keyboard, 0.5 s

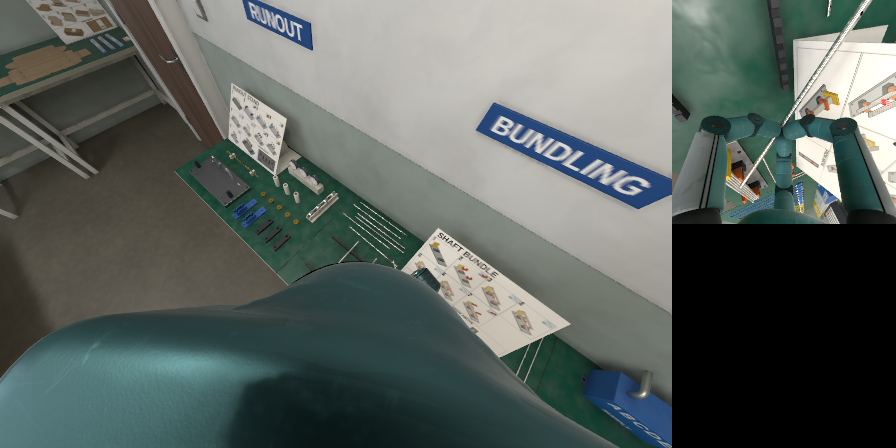R 250 832 147, 37 93 7, 92 -38 13, 2, tips 0 -13 137, 7 4 137, -6 3 138. Base. Camera 1714, 0 88 47, 100 0 0

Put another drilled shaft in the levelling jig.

> d71 f1 s104 q19 j1 x2
